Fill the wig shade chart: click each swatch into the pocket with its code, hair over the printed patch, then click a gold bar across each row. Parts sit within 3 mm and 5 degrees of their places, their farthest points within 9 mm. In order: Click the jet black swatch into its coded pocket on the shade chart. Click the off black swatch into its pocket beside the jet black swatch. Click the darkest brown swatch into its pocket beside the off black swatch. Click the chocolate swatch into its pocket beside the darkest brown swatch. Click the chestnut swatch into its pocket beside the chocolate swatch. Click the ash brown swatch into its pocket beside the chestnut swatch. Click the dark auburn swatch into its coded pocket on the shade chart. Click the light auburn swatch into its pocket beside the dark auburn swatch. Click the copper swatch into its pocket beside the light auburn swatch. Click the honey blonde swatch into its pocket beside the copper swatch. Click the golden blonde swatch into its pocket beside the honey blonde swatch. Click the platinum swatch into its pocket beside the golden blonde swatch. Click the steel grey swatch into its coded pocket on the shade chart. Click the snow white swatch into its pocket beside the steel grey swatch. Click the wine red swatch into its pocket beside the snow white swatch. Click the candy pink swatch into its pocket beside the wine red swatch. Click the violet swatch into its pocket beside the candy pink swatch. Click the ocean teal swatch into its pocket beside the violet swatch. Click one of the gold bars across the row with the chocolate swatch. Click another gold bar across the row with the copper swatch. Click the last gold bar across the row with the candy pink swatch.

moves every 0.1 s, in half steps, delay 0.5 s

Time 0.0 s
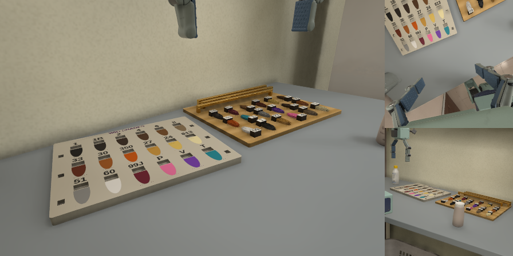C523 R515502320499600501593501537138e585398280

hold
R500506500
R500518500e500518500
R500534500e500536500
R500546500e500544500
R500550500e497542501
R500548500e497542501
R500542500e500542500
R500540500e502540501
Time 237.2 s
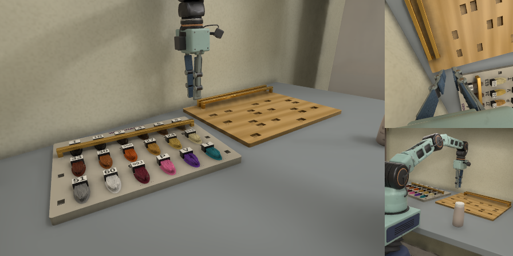C523 R499546430499600501552501415022e550474359

B500465500
B500467500
B500469500
B500473500
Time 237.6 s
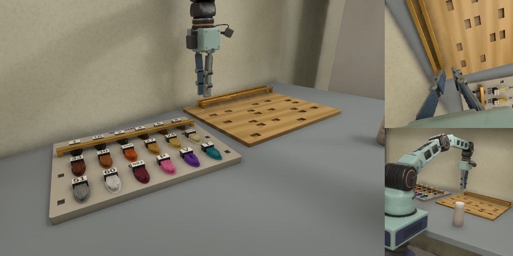C523 R508546438499600501552501415022e559474366

B500479500
B501484501
B501491501
hold
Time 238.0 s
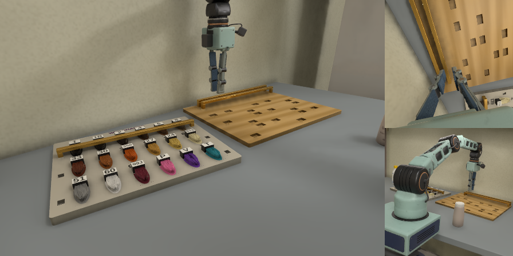C523 R519546447499600501552501415022e571474375

hold
hold
hold
R515504511500500500495
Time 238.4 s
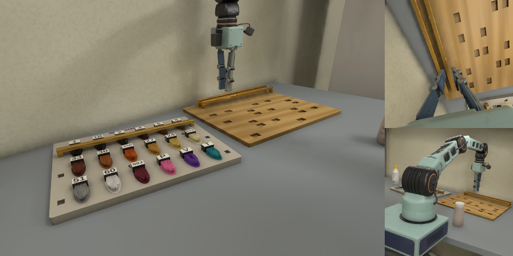C523 R525546452499600501552501415022e576474380

R533510523
R554518538
R562522545500498500500
R553520537
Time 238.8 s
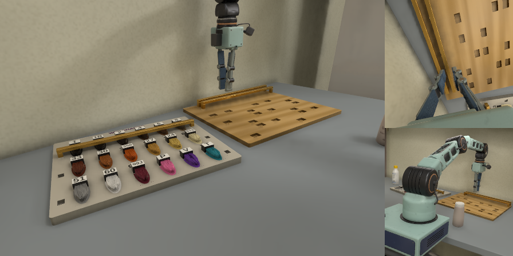C523 R525546452499600501552501415022e576474380

R533518523
R515518511
R505518503
R500514500
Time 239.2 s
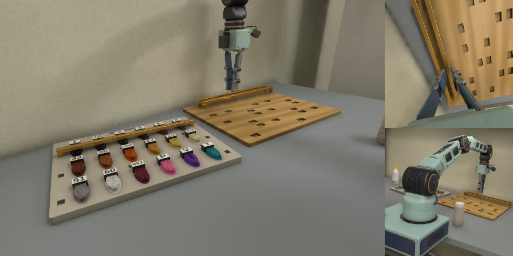C523 R536550460499600501553501415017e580474384

R498508499
hold
hold
hold
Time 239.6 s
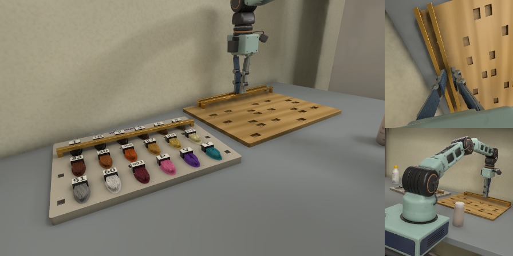C523 R539554462499600501553501415017e582475385

R501500503500500500483
hold
R500500500
hold
hold
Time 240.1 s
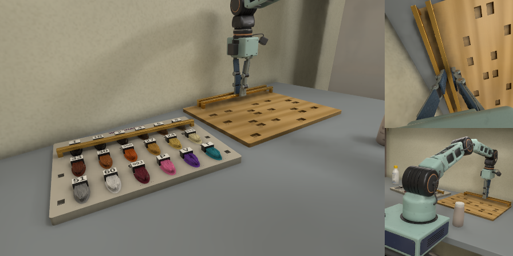C523 R539555462500600501553501415017e582475385

hold
hold
hold
R500488500
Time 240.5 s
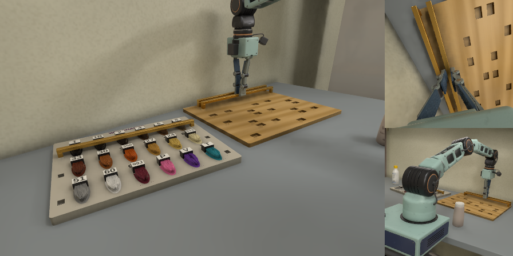C523 R539555462500600501553501415011e582475385

R500478500
R496468495
R492466486
R480470470500502500500
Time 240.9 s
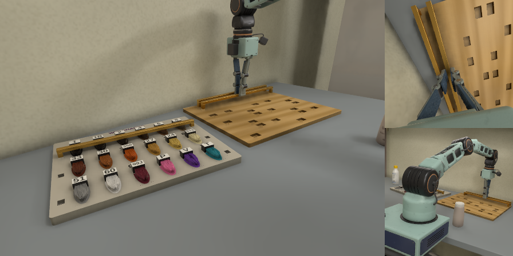C523 R539555462500600501553501415011e582475385

R469476454
R453486434
R443492419498502499500
R437496413
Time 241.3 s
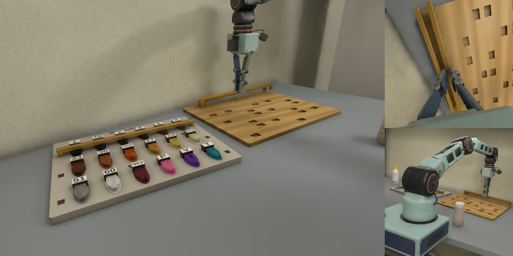C523 R539550461499600501553501415011e582473384

R438498411500502500500
R440500412500502500500
R438500411
R437500413498502499500
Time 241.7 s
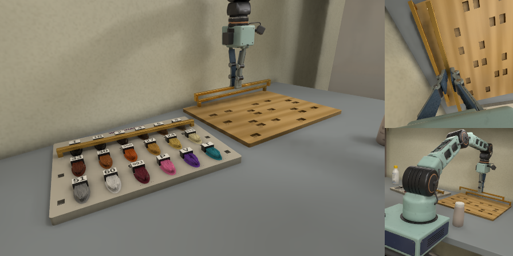C523 R531545450499600501552501415011e578464375

R439498414
R440498412
R439500414499502502500
R437500413
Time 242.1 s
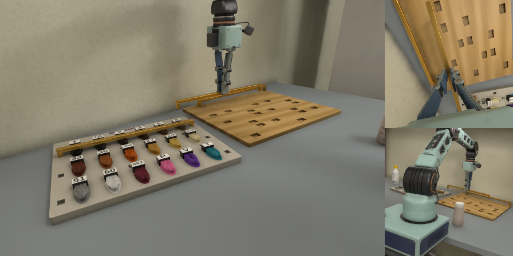C523 R517545431499600501551501414011e572458363

R438500411500502500500
R440500412500502500500
R437500413
R439500414499502502500
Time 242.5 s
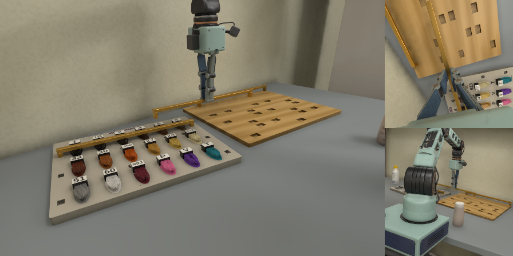C523 R503545412500600501550501413011e567457353

R440500412
R439502414500502500500
R439506417
R449514429
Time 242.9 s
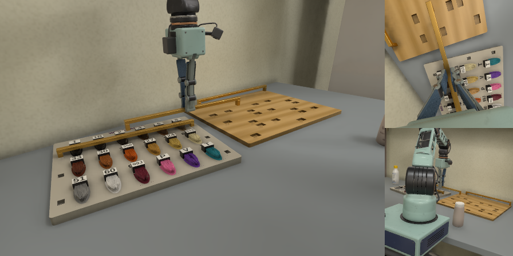C523 R490545392500600500548501412011e561459344

R462520446499502502500
R476524465
R486524480
R495518493
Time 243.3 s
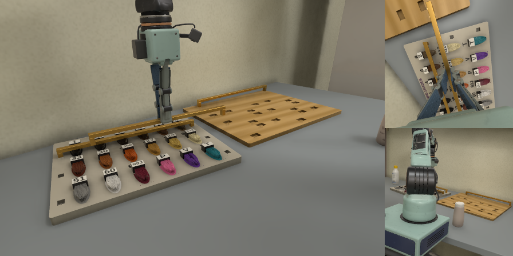C523 R476545374500600500547501412011e555466337

R498514499
R500508500
hold
hold
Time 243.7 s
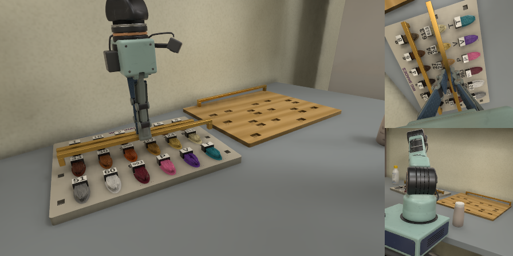C523 R469550363499600500546501411011e552472334

hold
hold
hold
hold
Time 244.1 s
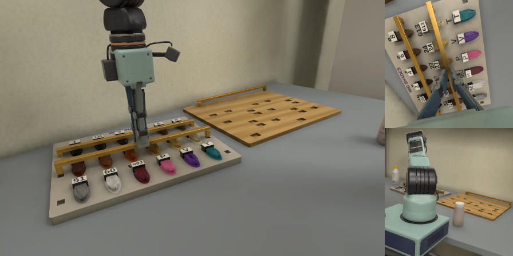C523 R468553363499600500546500411011e551472334

R500502500
R500504500
R500504500501498498500
R500504500
R500512500500500500500
R500516500
R502512501
hold
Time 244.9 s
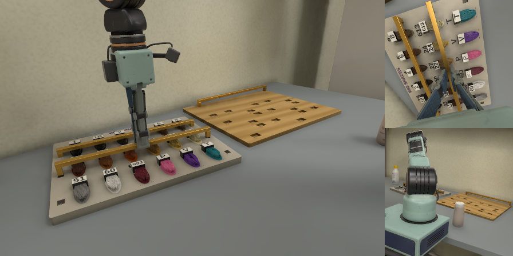C523 R468553363499600500546500411011e551473334

hold
R502524501
R503540499
R503550499
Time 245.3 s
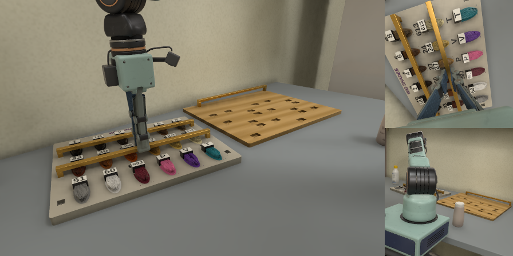C523 R468555363499600500547501412011e551473334

R503552499
R502540501
R502526501
R502514501
R502502501
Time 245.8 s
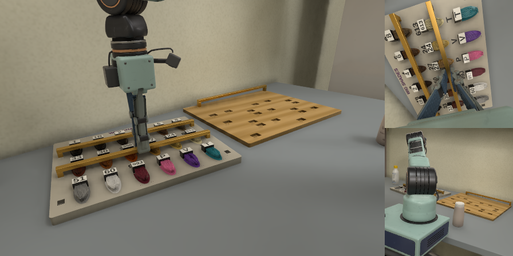C523 R468555362498600501547502412011e551473333

R500500500
hold
hold
R500498500
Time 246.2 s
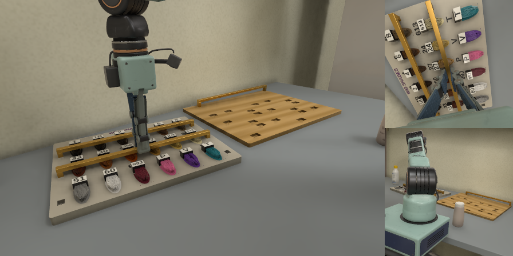C523 R468555362498600500547501412011e551472334

R500496500
hold
hold
R500496500501500498510
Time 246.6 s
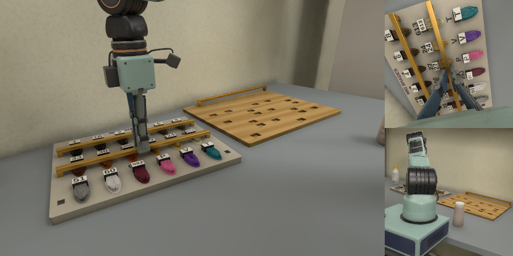C523 R468555363499600500547500412011e551473334

R500496500501500498506
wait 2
R500496500
R500486500
R502480501500500500505
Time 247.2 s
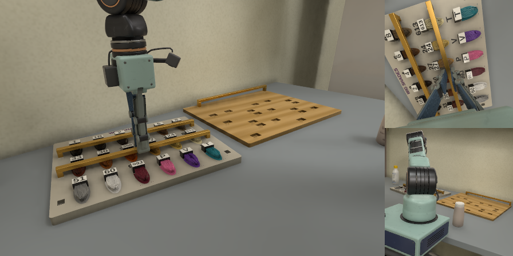C523 R468555363499600500547501412017e551473334

R502482501
R502482504
R505478507
R511476520
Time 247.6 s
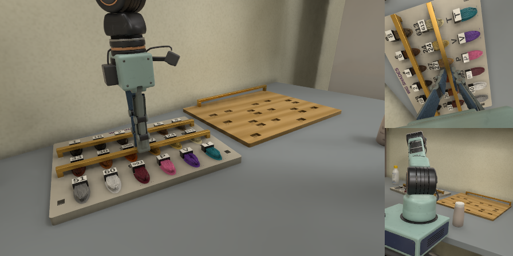C523 R468553363499600500547501412017e551473334

R523480536500498500500
R535486555
R547492571500498500500
R552496583500498500500
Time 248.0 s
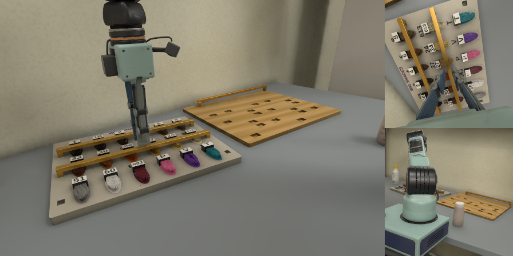C523 R469549363499600500547501412022e552471334

R554500586500498500500
R554500586501496498500
R554500586
R553500584500498500500
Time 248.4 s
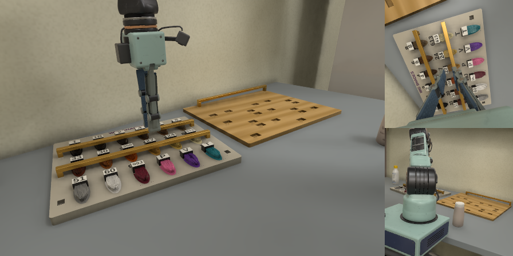C523 R476546375499600500548501412022e556465338

R553500584500498500500
R554500586
R554500586501498498500
R553500584500496500500
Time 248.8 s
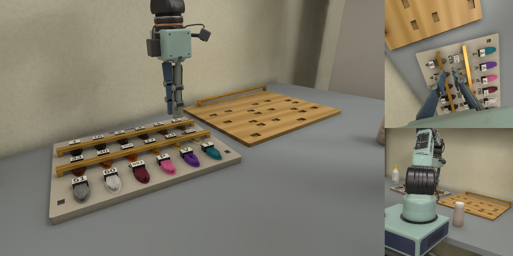C523 R488546394500600500550501413022e561461347

R555500585
R552500585502498501500
R552500585
R553502584501498498500
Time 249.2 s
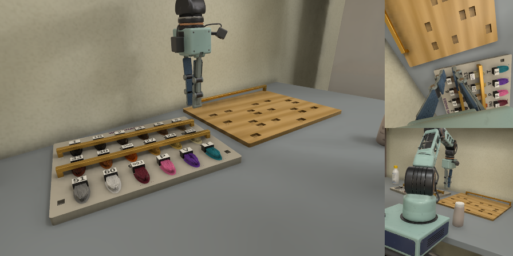C523 R500546412500600500551500414022e566460356

R555502585501496498500
R548502576
R539500561500498500500
R526502543
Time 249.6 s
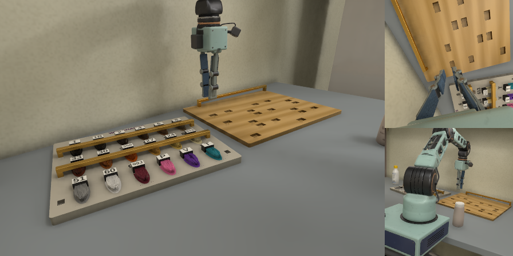C523 R512545431499600501553501415022e571463366

R516504525
R506502513
hold
hold
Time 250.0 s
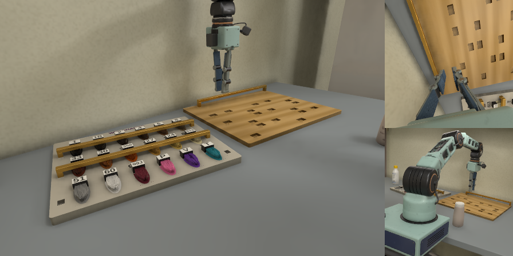C523 R522545447500600501554501416022e575471377

hold
hold
hold
R500502500
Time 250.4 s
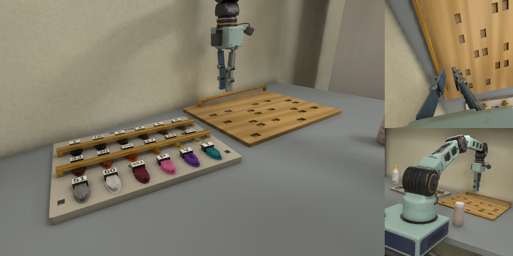C523 R525546451500600501555501416022e576473380

hold
R500500500
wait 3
R512504519503500502500
R526510538504500505500
R543516562506500506500
R549522572509500505500
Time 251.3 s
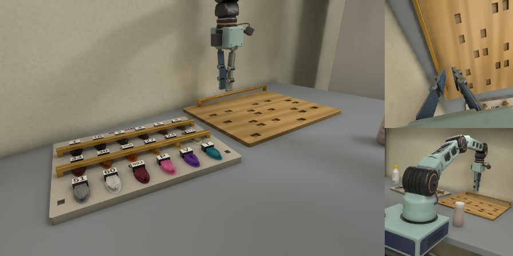C523 R525546451500600501554501416022e576473380

R541522561509500505500
R526520538
R511516518503500502500
R500518507
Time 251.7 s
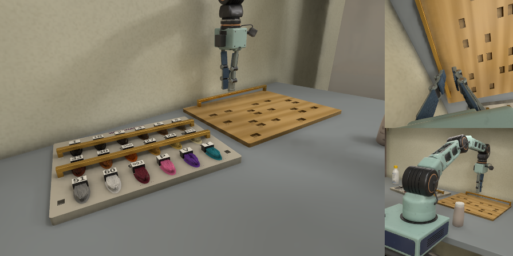C523 R530548459497600504554504416022e579474383

R499512502
R499508502
hold
hold
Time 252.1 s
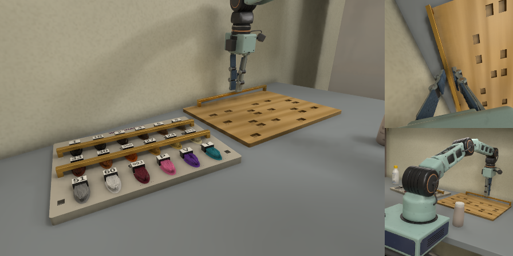C523 R536552468495600508554509416022e583476387

R500500500500500500478
hold
hold
hold
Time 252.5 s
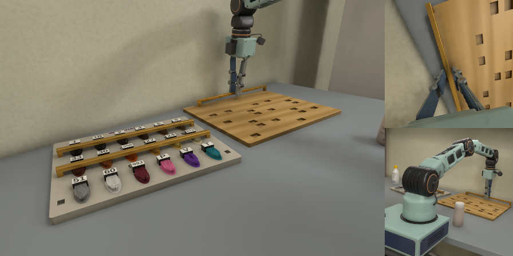C523 R536554468495600508554510417022e583477387

hold
hold
hold
hold
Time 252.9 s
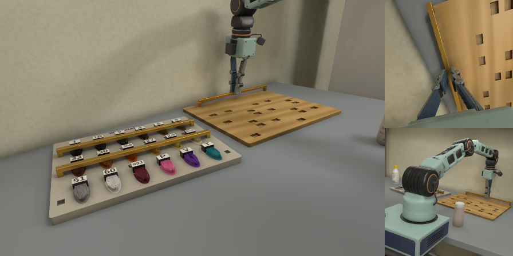C523 R536554468495600508554510417012e583477387

R500490500
R499480497
R497470494
R489466487
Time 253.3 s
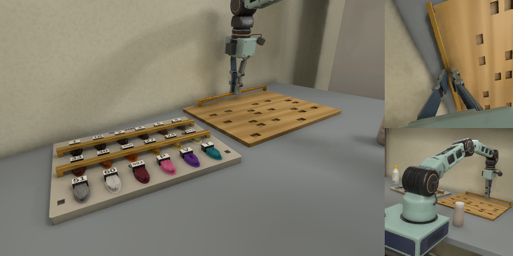C523 R536554468495600508554510417011e583477387

R477468471498500499500
R464476454
R448486433498502499500
R438492416
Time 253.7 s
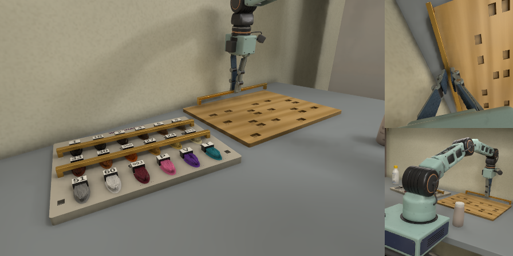C523 R536551468495600508554510417011e583475386

R433496408499502497500
R435498408497502498500
R437500409497502498500
R441500406498502499500
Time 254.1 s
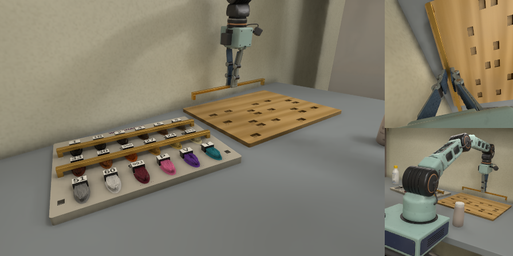C523 R528546458495600507554509416011e579469380

R442498404498502499500
R446498405497502501500
R448500406497502501500
R450500402497502498500
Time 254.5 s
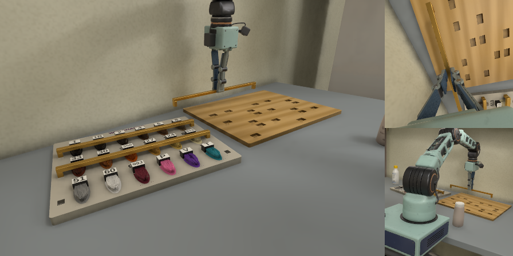C523 R514545438497600506553507415011e572462368

R453498401497502498500e479492444
R458500400498502499500
R460500396498502499500
R463500396498502499500
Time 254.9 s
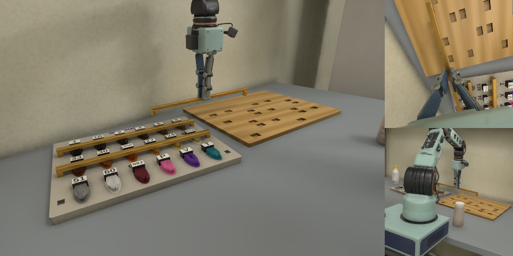C523 R501545415497600505551506414011e568458356

R466498398498502499500
R468498394496502500500
R471500394496502500500
R473502395498502499500
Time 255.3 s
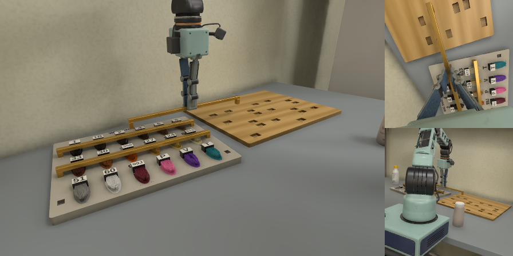C523 R491545392498600504550504413011e564455344

R473500390498502499500
R476504394498502499500
R482512411498502499500
R488520433498502499500
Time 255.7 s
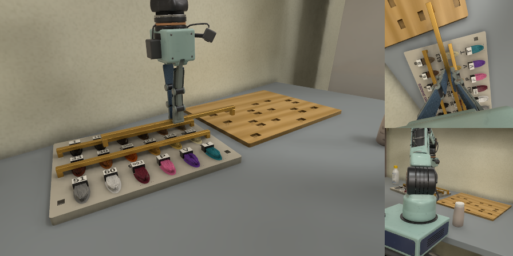C523 R484545369498600501548502412011e562453333

R492524458
R495524476
R499518490
R499512497
